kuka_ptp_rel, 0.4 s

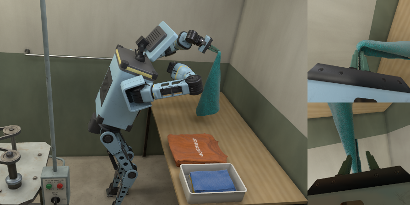R joints 130 24 -91 129 38 -87 96, 488 -5 1224, 92 24 -31, -25 97 0, 42. L joints 125 12 -61 83 45 -84 140, 618 4 1402, 90 -22 -37, -36 10 -93, 4. Torso joints 462. Base. Camera -276 -1764 1981, 23 85 -47, 97 -21 11

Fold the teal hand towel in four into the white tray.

R: PTP_REL {A1 0.00, A2 -0.05, A3 -0.01, A4 -0.05, A5 0.00, A6 0.00, A7 -0.01}
L: GRIP(0.0)
